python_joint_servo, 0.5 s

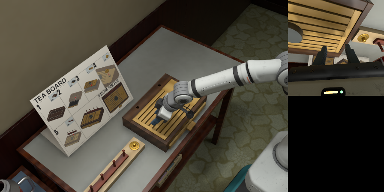R joints -35 20 102 -10 31 17, 567 333 118, 42 19 -89, -42 91 -1, 46. Torso joints 329. Base. Camera 39 957 1224, 45 -47 -76, -73 -68 -1
arm.servo_j([-0.613, 0.350, 1.782, -0.171, 0.547, 0.303])
arm.gripper.move(0.046)
torso.move(0.329)
base.move(0.000, 0.000, 0.000)

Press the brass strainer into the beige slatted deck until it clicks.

arm.servo_j([-0.714, 0.487, 1.585, -0.009, 0.609, 0.017])
arm.gripper.move(0.040)
